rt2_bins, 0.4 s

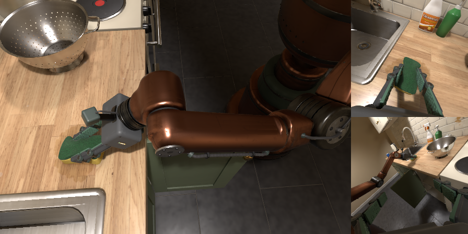R 459 -84 626, 38 82 -43, 83 -51 -23, 138. L 847 464 423, 77 5 -64, 6 -100 0, 43. Camera 633 678 924, -3 -49 -87, -100 7 -1

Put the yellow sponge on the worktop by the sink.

0 128 128 128 128 128 128 0 103 90 128 128 128 128 178
